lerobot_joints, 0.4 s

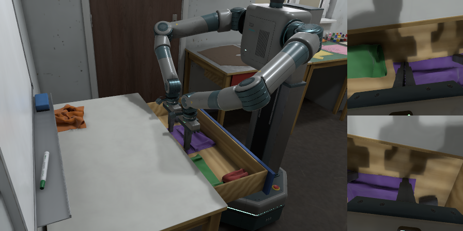R joints 81 20 -125 97 -105 54 84, 537 -94 671, 0 0 -100, 2 -100 0, 0. L joints 73 22 -112 97 69 -65 83, 532 82 671, 0 0 -100, 1 -100 0, 3. Torso joints 700. Base. Camera 1106 1020 1469, -40 -77 -49, -90 44 5
{"right_j1.pos": 81.4, "right_j2.pos": 19.7, "right_j3.pos": -124.7, "right_j4.pos": 96.5, "right_j5.pos": -105.3, "right_j6.pos": 54.1, "right_j7.pos": 83.6, "right_grip.pos": 0, "left_j1.pos": 72.9, "left_j2.pos": 22.4, "left_j3.pos": -111.5, "left_j4.pos": 96.7, "left_j5.pos": 68.9, "left_j6.pos": -65.2, "left_j7.pos": 82.9, "left_grip.pos": 2, "t1.pos": 700.5, "forward.pos": 0.0, "left.pos": 0.0, "turn_left.pos": 0.0}

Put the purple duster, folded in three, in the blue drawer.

{"right_j1.pos": 81.5, "right_j2.pos": 19.9, "right_j3.pos": -124.6, "right_j4.pos": 96.4, "right_j5.pos": -104.9, "right_j6.pos": 54.1, "right_j7.pos": 83.0, "right_grip.pos": 37, "left_j1.pos": 73.1, "left_j2.pos": 23.0, "left_j3.pos": -111.5, "left_j4.pos": 96.6, "left_j5.pos": 69.3, "left_j6.pos": -65.1, "left_j7.pos": 82.0, "left_grip.pos": 36, "t1.pos": 700.5, "forward.pos": 0.0, "left.pos": 0.0, "turn_left.pos": 0.0}
